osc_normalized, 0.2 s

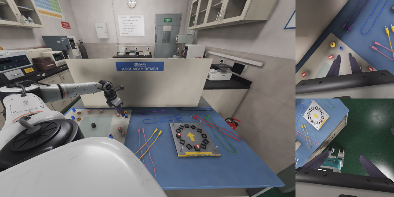R 335 -163 525, 0 0 -100, 0 -100 0, 128. L 301 646 88, 26 5 -96, 20 -98 0, 33. Base. Head 54 32. Camera 123 72 575, 50 68 -53, 81 -59 0

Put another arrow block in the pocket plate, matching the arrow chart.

[0.000, 0.000, 0.000, 0.000, 0.000, 0.000, -1.00, -0.165, 0.310, 0.003, 0.012, -0.039, 0.134, 0.48, 0.000, 0.000, 0.000, 0.000, 0.000]
